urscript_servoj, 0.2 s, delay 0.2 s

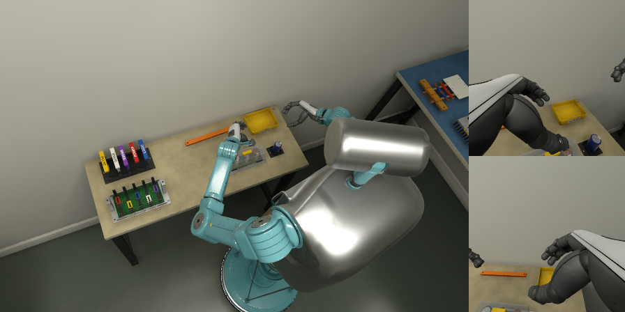R joints -10 39 -8 121 29 -47 66, 422 -238 315, 27 61 -74, 92 -40 0, 51, tips 15 14 124, 24 80 126, 6 80 125. L joints 30 16 -53 87 39 -38 51, 455 -63 275, -13 -69 -71, -98 18 0, 72, tips 15 -4 125, 21 -90 126, 4 -90 125. Torso joints 581. Base. Camera -59 519 1536, 32 -34 -88, -55 -83 11
servoj([-0.1678, 0.6773, -0.1351, 2.1130, 0.5041, -0.8183, 1.1454]) # right
rq_move(119) # right
set_thumb([0.015, 0.014, 0.124]) # right
set_index([0.024, 0.080, 0.126]) # right
set_middle([0.006, 0.080, 0.125]) # right
servoj([0.5218, 0.2816, -0.9301, 1.5126, 0.6793, -0.6564, 0.8933]) # left
rq_move(65) # left
set_thumb([0.015, -0.004, 0.125]) # left
set_index([0.021, -0.090, 0.126]) # left
set_middle([0.004, -0.090, 0.125]) # left
set_torso([0.581])
set_base([0.000, 0.000, 0.0000])

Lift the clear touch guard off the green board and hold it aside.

servoj([-0.1718, 0.6645, -0.1145, 2.1301, 0.5101, -0.8365, 1.1292]) # right
rq_move(117) # right
set_middle([0.006, 0.081, 0.125]) # right
servoj([0.5050, 0.2717, -0.8947, 1.5346, 0.6675, -0.6849, 0.8747]) # left
set_thumb([0.015, -0.003, 0.125]) # left
set_torso([0.539])
